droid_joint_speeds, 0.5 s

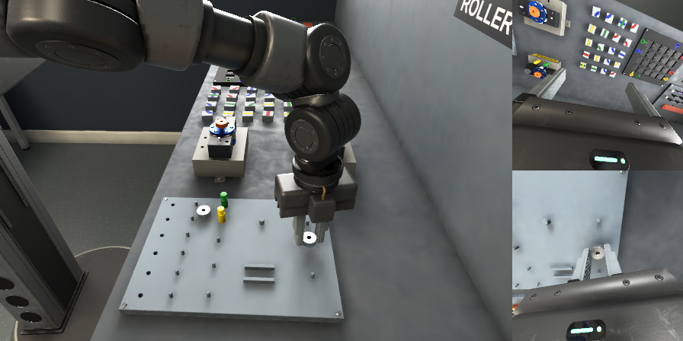R joints 96 16 -130 53 -60 26 -144, 667 -288 28, 0 0 -100, 99 12 0, 24. L joints 132 15 -131 76 -75 46 143, 591 229 331, 0 0 -100, 0 100 0, 110. Torso joints 759. Base. Camera 573 -646 449, 2 79 -62, 100 -3 -2

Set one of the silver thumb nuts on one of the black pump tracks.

[0.30, 0.02, 0.18, 0.73, -0.11, -0.17, 0.05, 1.00, 0.00, -0.01, -0.01, -0.01, 0.00, 0.01, -0.01, 0.00, 0.000, 0.000, 0.000, 0.000]
